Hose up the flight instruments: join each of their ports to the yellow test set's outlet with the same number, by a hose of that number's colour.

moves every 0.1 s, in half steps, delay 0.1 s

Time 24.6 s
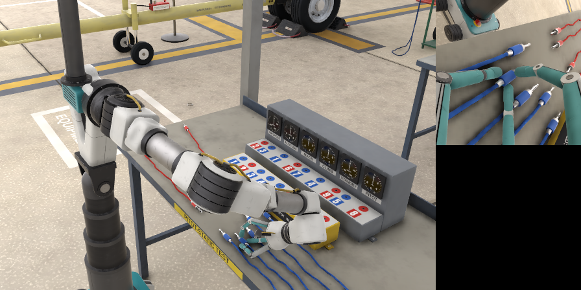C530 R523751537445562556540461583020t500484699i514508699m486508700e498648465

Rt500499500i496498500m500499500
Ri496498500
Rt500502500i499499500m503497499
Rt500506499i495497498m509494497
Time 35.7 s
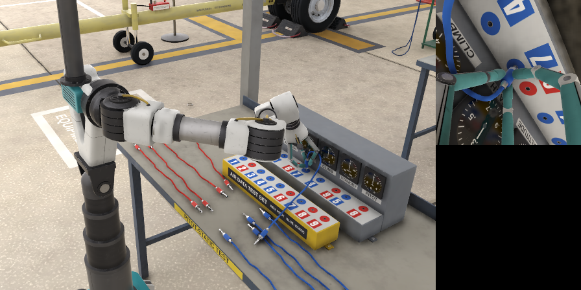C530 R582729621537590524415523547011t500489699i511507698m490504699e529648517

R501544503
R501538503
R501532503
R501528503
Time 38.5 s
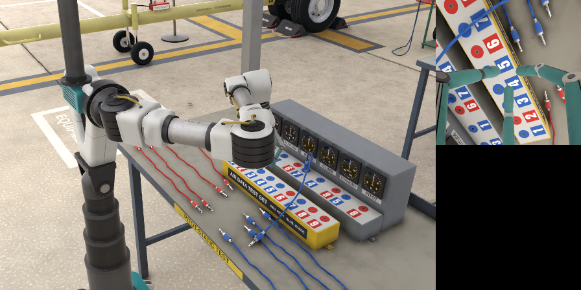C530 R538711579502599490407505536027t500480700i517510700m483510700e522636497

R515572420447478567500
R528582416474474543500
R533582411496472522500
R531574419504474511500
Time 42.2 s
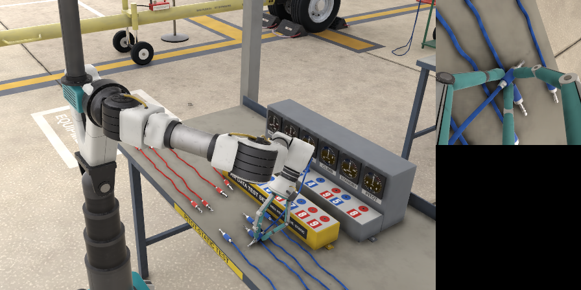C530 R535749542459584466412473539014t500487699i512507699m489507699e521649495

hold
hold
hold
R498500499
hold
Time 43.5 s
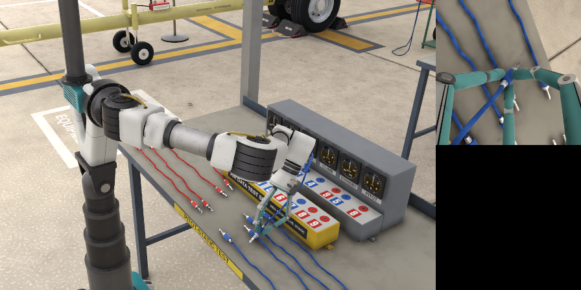C530 R536741543460585466412474539011t500488699i509507698m490507699e520647493

R559404556552510427500t500509497i491495497m513491495e435472396
R557424553566510412500i490494496m514490494
R555436552572508404500t500511496i488493495m516489493
R562446560572506409500t500513496i486492495m518488492
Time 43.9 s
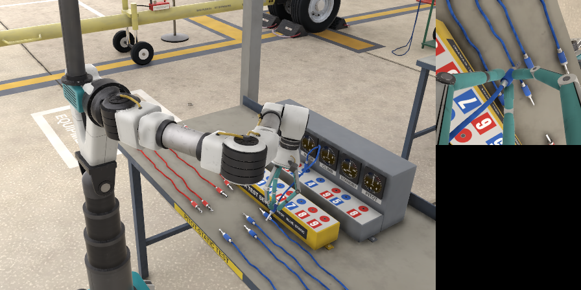C530 R548726553491599489409497541012t500488699i510507698m489507699e512641480

R571458569566504417500t500514495i485491494m518487491
R574484572547500441500
R566510564528498467500
R548520544
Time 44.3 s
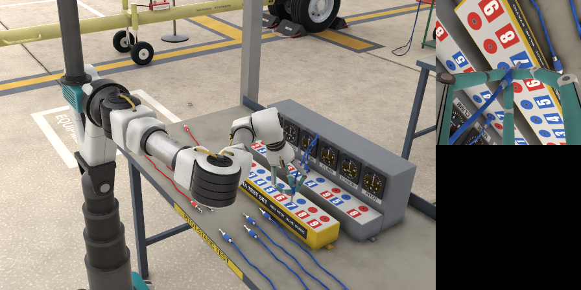C530 R563718565538589524415523548011t500488699i510507698m490507698e498644465

R527514522t500511496i488493496m515488493
Rt500509497i491495497m512490495
hold
hold
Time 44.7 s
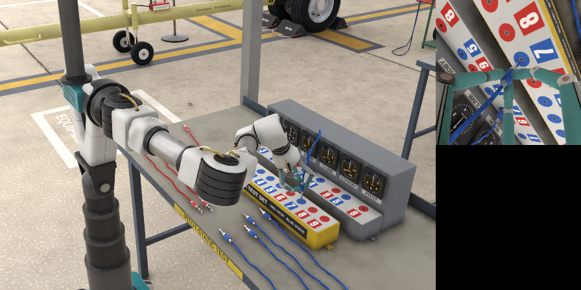C530 R570720571543586529416526548012t500488699i510507699m489506699e501645468

R497500501
R499502502496502503500
R503508504491502509500
R504508504489500513500m513489494
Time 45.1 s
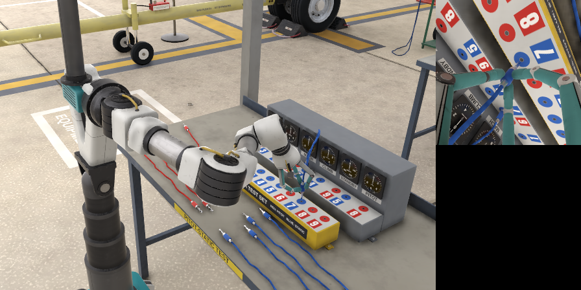C530 R570721571543586528416526548012t500488699i510507699m489506699e501645468

R502506505491500509500
hold
hold
Rt499510497i492495497
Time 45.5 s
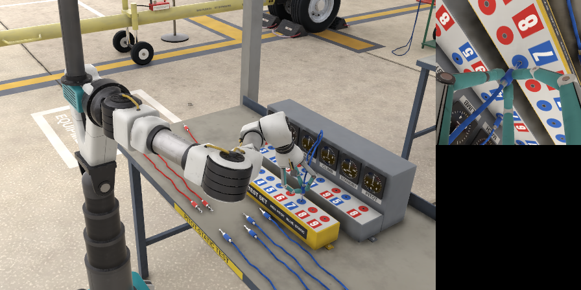C530 R570723571538589524415523548012t500488699i510507699m489506699e504645471

hold
hold
R498498504
R503498508
R505498509
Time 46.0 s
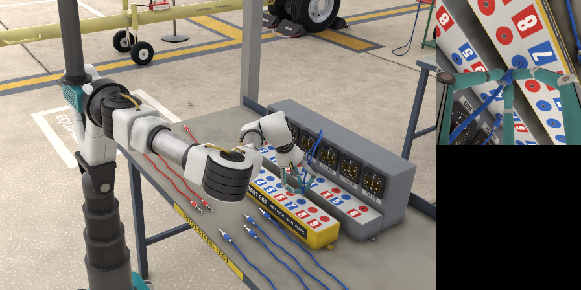C530 R570723571538589524415524548012t500487699i510507699m489506699e505645471

hold
R498498504t499510497i493495498m514489494
hold
hold
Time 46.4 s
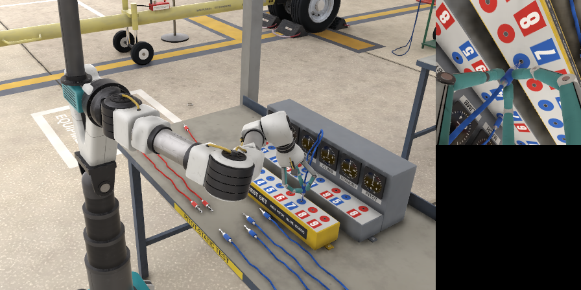C530 R571723572538589524415524548012t500487699i510506699m489506699e506645472

hold
hold
R495498497
R494498495
R493502496
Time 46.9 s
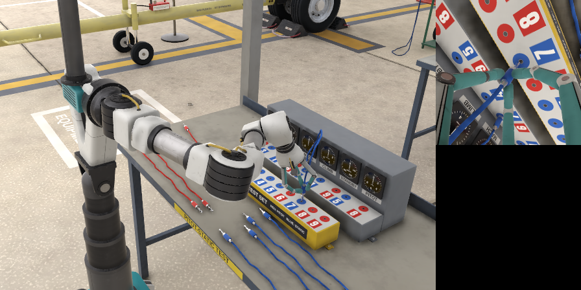C530 R571723572538589524415524548012t500487699i510506699m490506699e506645472

R496504503
R499508506
R501508507
R498506504t499511496i493496497m513488493
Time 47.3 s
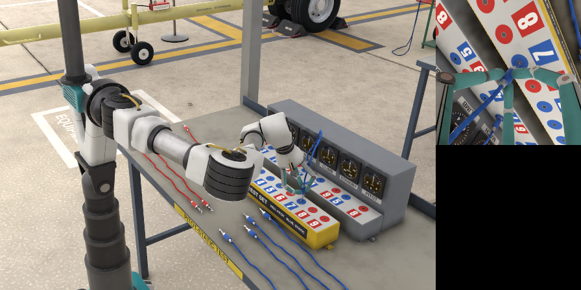C530 R571724572538589524415523548012t500487699i510506699m490506699e506645472

R497506501
R496506500
R497506501
hold
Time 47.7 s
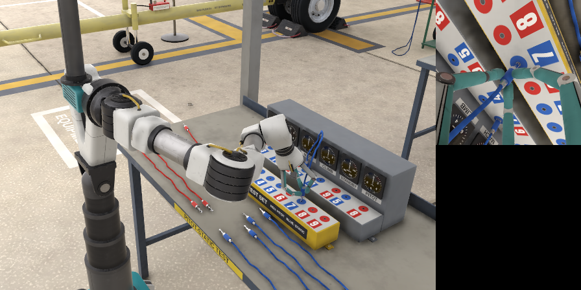C530 R571726572538589524415524548012t500487699i511506699m490506698e506646473

hold
Rt499513495i491495497m515487492
Rt499516494i486493495m519484490
R496502500t499522491i478487490m526480485
R494506499t499523491i477487490m527479485
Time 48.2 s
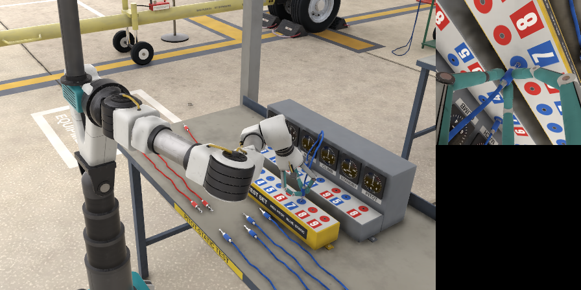C530 R571726572538589524415524548011t500487699i510506699m490506698e506646473

R496510500t499523491
R496514500t499522491
R497518501
R497522501
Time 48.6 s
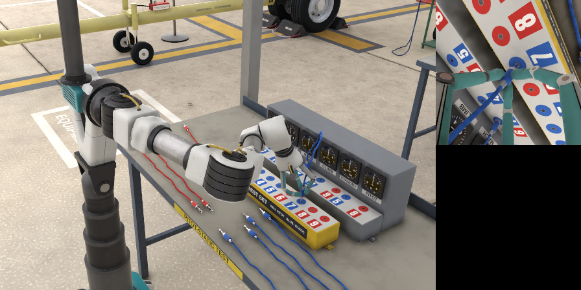C530 R570727572538589524415524548011t500487699i509506698m489505698e506646473

R499524502
R499518502
R499518502
Rt499523491i480487491m527481485
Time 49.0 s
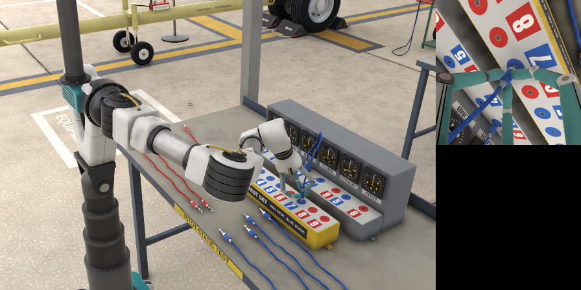C530 R570729572539589524415524548011t500487698i509506698m489504698e506647473

Rt499523491
Rt499523492m528482485
Rt499523492
Rt499523491i481487492
R499520502t499527489i477485489m533479481
R499526502t499527489
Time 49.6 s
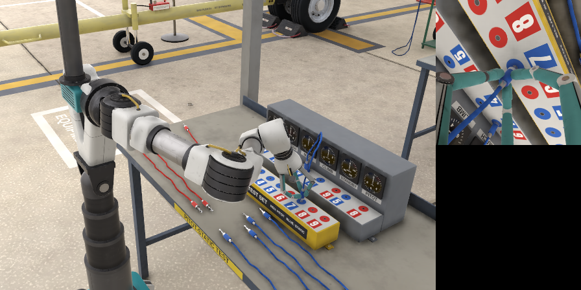C530 R570729572539589524415524548011t500487698i509505698m489504698e506647473

R501534503i470483485m532484484
R501540503e507500508
R503546504
R504548504
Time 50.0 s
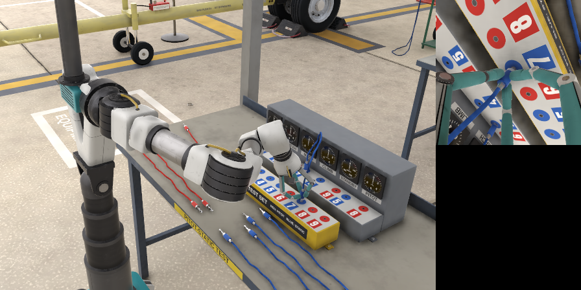C530 R570730572539589524416524548009t500487698i506504695m488504698e506647473

R504536504
hold
R503520504
R503508504
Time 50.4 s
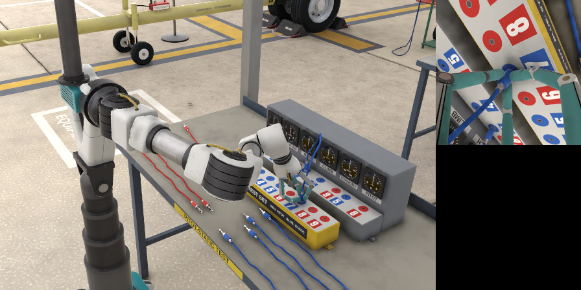C530 R570733572539589524416524548009t500487698i507504695m489505698e507647474

R503502504
hold
hold
hold
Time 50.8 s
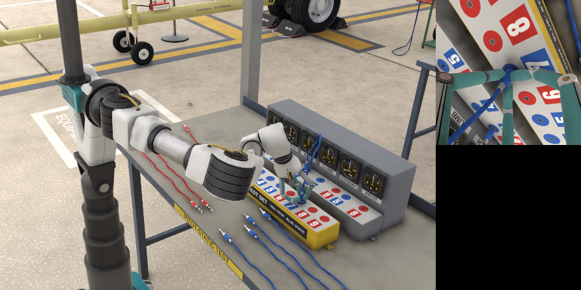C530 R570732572538589524415524548010t500488698i507505696m489506698e507646473

R499500502t500518493i480488491m523487490
R496492500498500504500t500505498i494496498m507496498
R489480495493500510500t500499500i501500500m499500500
R476466486488500519500t500499500i501501500m499500500
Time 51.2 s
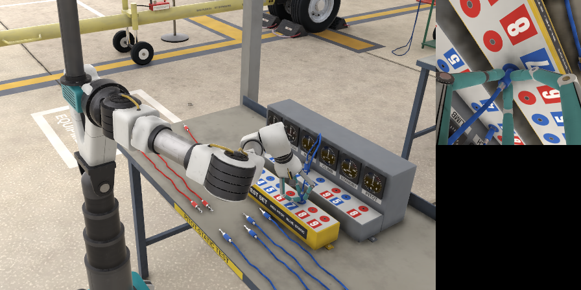C530 R570732571537590523415523547011t500487698i507505696m488506699e507646473

R450458471481500529500t500499500i502501500m499501499
R424456460478496536500t500498500i503502500m500500499
R405460471475480532500t500497500i504502501m498501500
R395460495474460525500t500497501i505503502m497502501
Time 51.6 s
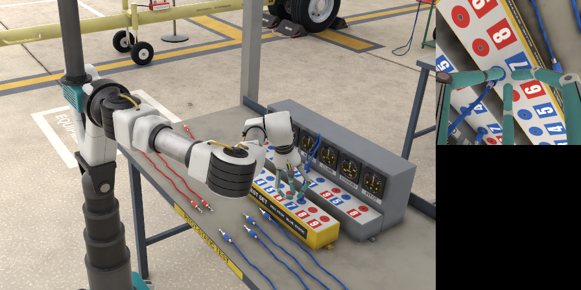C530 R561727566522596514412514545016t500484698i510507696m487507698e507644474

R390458533477428511500t500497501i505502502m497502501
R388458567478404500500i505502502
R397468596472390493500t500498500e559478579
R406480612461386488500m499501500
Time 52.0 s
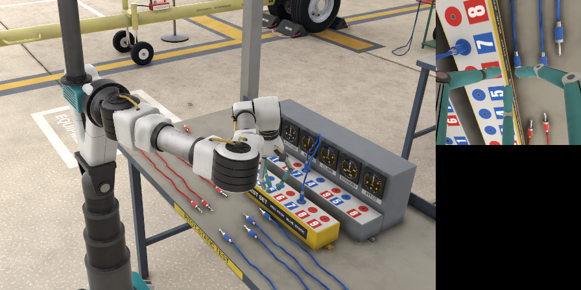C530 R543720571512599508401512505024t500481699i516509699m484509699e509642477

R415496618449390486500
R411506617436396484500
R391514602428402489500
R365516583423408493500e547470766
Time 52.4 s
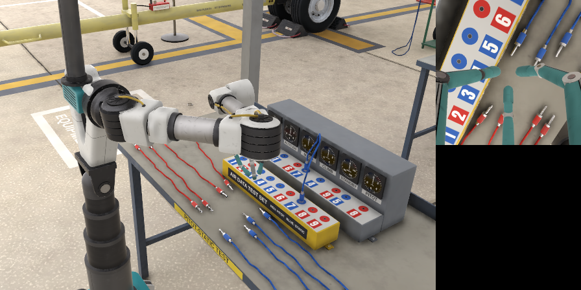C530 R530720589520597488419510442026t500480699i517510699m483510699e525637503

R341520555428424498500
R325520529436444498500e473424766
R322530508445470493500e443422760
R329538498453490486500e422454747
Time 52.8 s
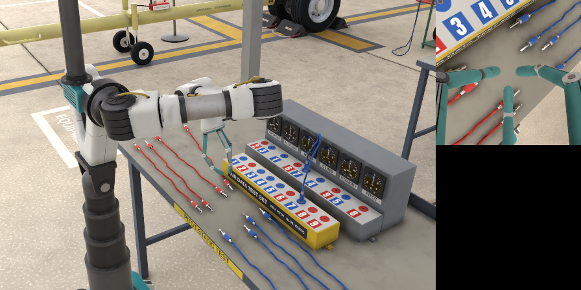C530 R505723597533586461450481416027t500480699i517510699m483510699e530632548

R346560495457502483500e405512728
R365580498461506483500
R393594500466506483500e397574668
R419590502471504486500
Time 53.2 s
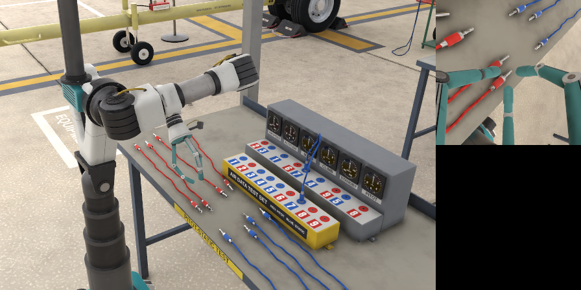C530 R481732595541570442448466422027t500480699i517510699m483510699e516629588

R450564502483502489500
R475534501491502496500
hold
hold
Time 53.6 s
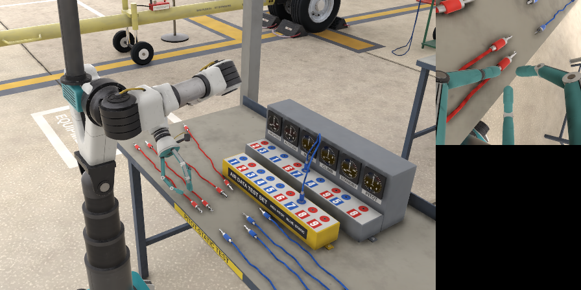C530 R473742595543561434444461427027t500480699i517510699m483510699e504641605

hold
hold
R512510484502484501500
R527522464502470501500
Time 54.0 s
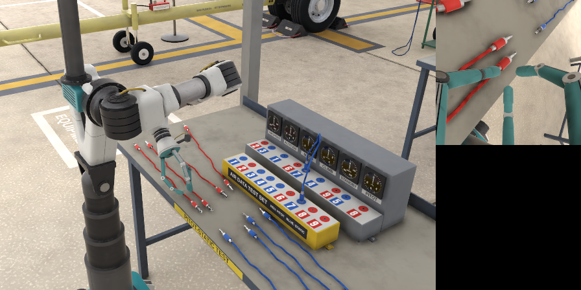C530 R474742595543562434444461427027t500480699i517510699m483510699e504641605

R534532454502464501500
R529536459500470500500
R522536473500480500500
R512534484
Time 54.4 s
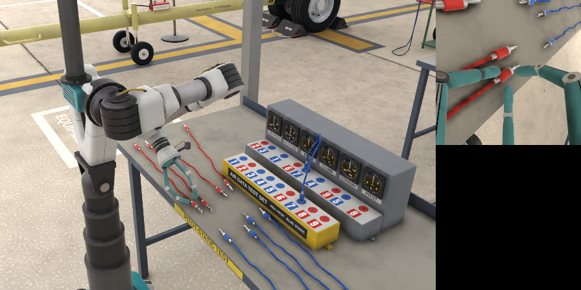C530 R480748589554562443458461418027t500480699i517510699m483510699e505642604

R506524492
hold
Rt500498501
hold
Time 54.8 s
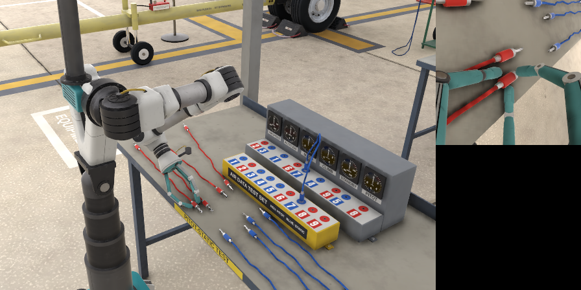C530 R481751588556562445461461417024t500483698i517510699m484511699e505645603

Rt500496502m498499501
Rm498498501
Rt500501501i496498500m502497500
R497506496t500502501m503496500
Rt500503501i496498500m503497500
Rt500497501i496498500m498499500
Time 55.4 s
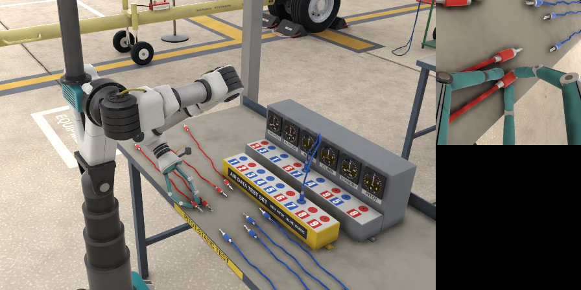C530 R481751588556562445461461416017t500486698i513508699m487509699e505645603

R496504498i496498500
Ri496497500m498499500
Rt500499501i499499500m500498500
Rt500503500i495497498m505495499
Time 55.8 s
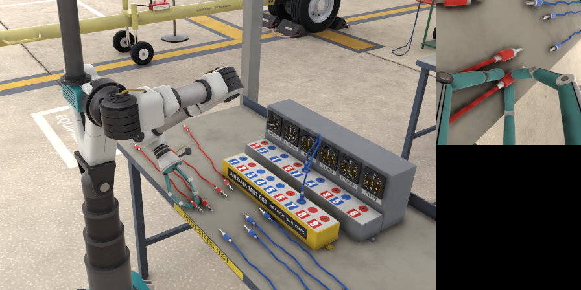C530 R481751588556562445461461417015t500487698i510506700m487510699e505645603

Rt500506499i491495496m509493497
hold
Rm508493497
Ri490495496
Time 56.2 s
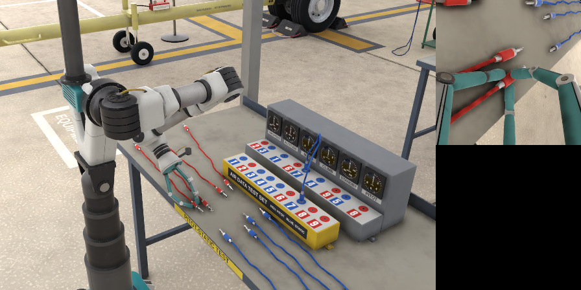C530 R481751588556562445461461417013t500488698i510505699m488509699e505646603

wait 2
R502460501
R509418504
R527370513504502497500t500504498i496500499m507494497
R546348520505506494500t500503499i500502501m506495498
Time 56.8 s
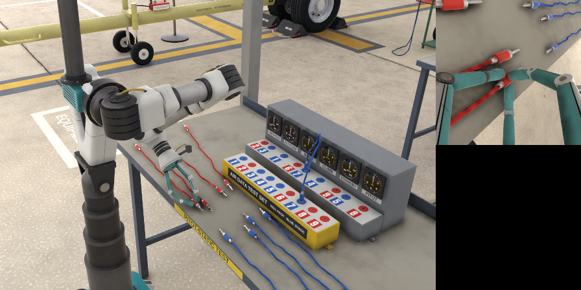C530 R482747588556562445461461417010t500488699i506503698m487508699e506642602

R560338528510512489500t500504498i499502500m507495497e518340437
R568336529512518484500t500505498i497500499m508494497e495322437
R571336528520524478500t500506498i495499498m509493496e487326427
R573336523524528474500e483340413
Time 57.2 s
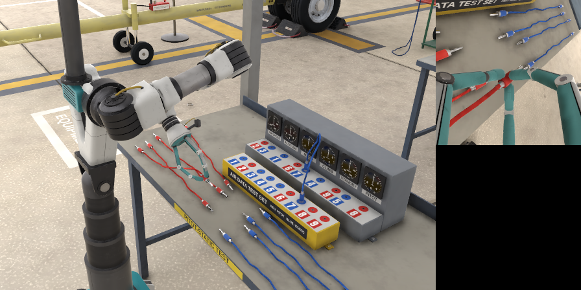C530 R491722592555563445455467417011t500488698i507504698m487509699e509617593

R581340509529534469500e469340400
R588344490533538465500i496500499m509492496e468354384
R594354464537542461500e475376365
R598366442540544460500e490404345
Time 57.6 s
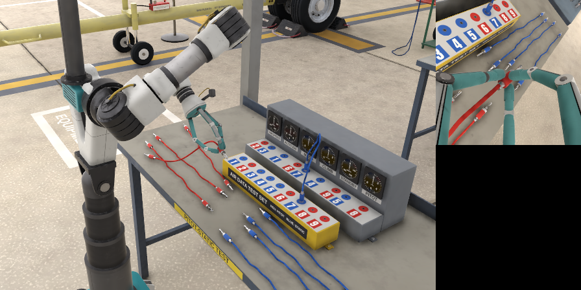C530 R505695594555562445437488423010t500488698i506504698m487509699e505590577

R605376423541546458500e493428334
R608386417544548457500e494448332
R609406424551554452500e493468347
R604436444560560447500e508498370
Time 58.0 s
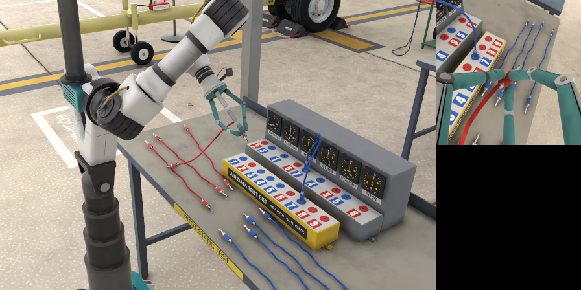C530 R522674582555563445420521444010t500488698i506504698m487509699e503576550

R582500492570560452500e529528419
R556562539579554461500
R532608579584544475500i497501500m509491496e563576485
R516628595586534484500e580608477
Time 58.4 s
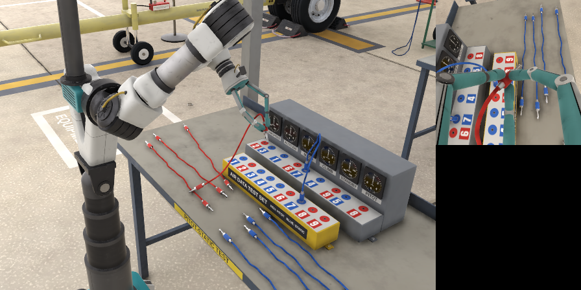C530 R537671578555568451419556487010t500488698i506504698m487509699e506578534

R507634597585526495500e595648453
R507636597586520502500e595682433
R521634597582512510500e578686423
R541624598579504512500
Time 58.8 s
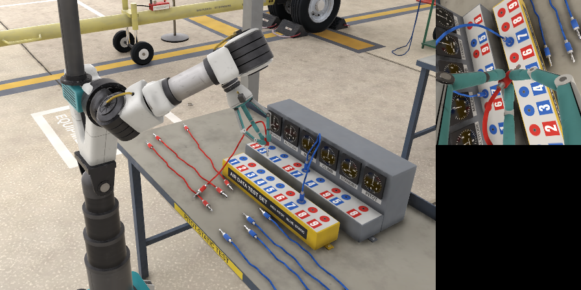C530 R540694596553582477423557529010t500488698i507504698m487509699e520598530

R572602598572496513500
R600578596562490511500
R623550590547490508500e509570464
R632532581534490503500i493496497m509493497
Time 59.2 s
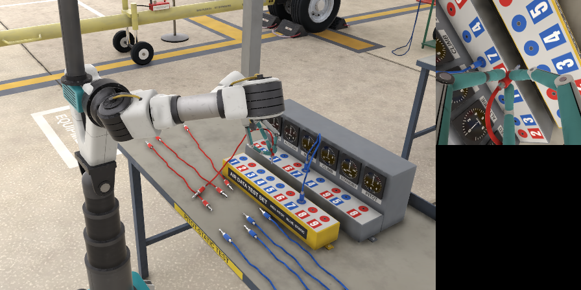C530 R550713614546588512421535550010t500488698i507504698m487509699e527622519

R622524569
R599526556512496499500
R562520537
hold
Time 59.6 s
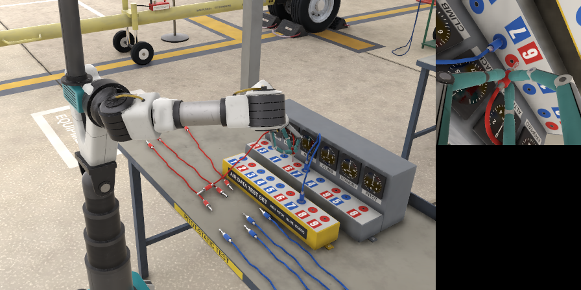C530 R570719627544586526418526551009t500488698i506504698m488509699e529628521

Rt500505499i496497498m507494497
R499496502t500504499i497498499m505495498
hold
hold
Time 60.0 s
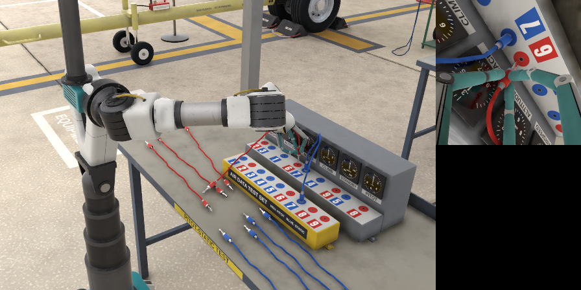C530 R574721629544585527418526551010t500487698i506503698m488509699e529630523

R498504499501498503500
R501510498504498506500
R501510498
R501506498502500505500
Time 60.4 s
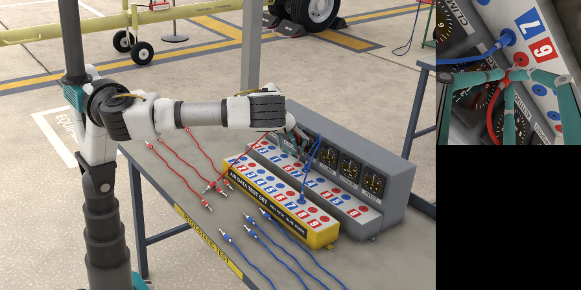C530 R574722629543586528417525551010t500487698i506504698m488509699e529630523

hold
hold
hold
hold
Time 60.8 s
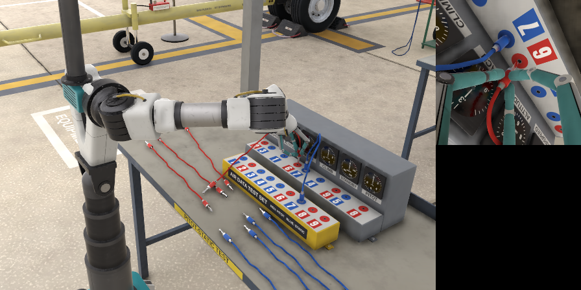C530 R575723629541587529417522551010t500487698i506504698m488509699e529631522

R496504500
R495510502
R495516502
R496518500
hold
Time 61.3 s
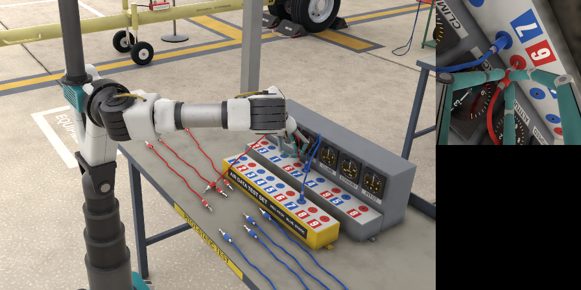C530 R575725629541587529417522551010t500487698i506504698m488509699e529631523

hold
hold
R497498501
hold
hold
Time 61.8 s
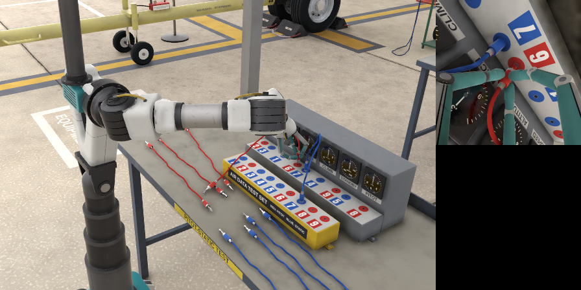C530 R574726629541587529417522551010t500487698i506504698m488509699e529632523

R497498501498500499500t500504499i498499499
Rt500501500i502501500m502497499
R501496503495500502500t500497501i506504501m499499500
R504494506493498505500t500497501i508504502m497499501
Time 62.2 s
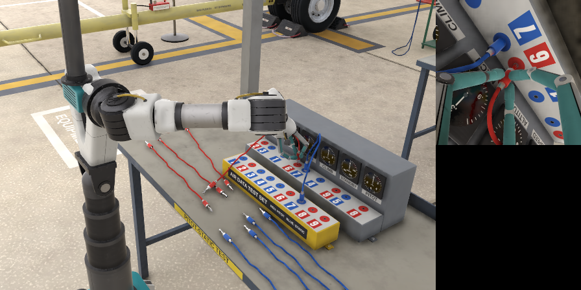C530 R575726629541587528417523551011t500487699i507504698m488509699e529632523

R507492508492498507500t500497501e500478527
R508492511492498507500m498499500e501482530
R505492507
hold
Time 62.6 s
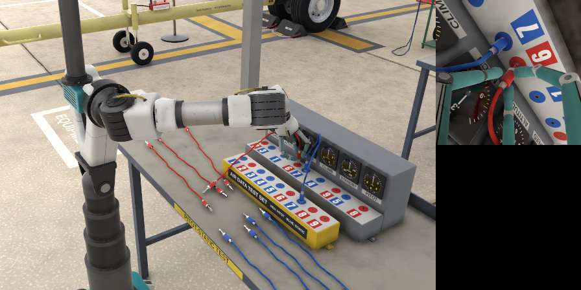C530 R576726630537589525415522549020t500483700i514508700m486508700e530629528

R497498501497500501500
hold
hold
hold
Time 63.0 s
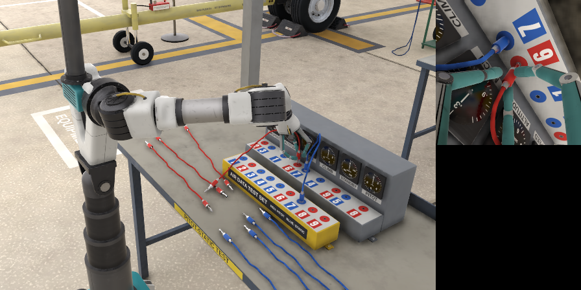C530 R576726630537590524415522548020t500483700i514508700m485508700e530629529

R499496502t500504500i496498500m503498500
R500496504t500506500i495497500m504498500
Rt500506500i495497500m505498500
Rt500503499i496498499m503498499
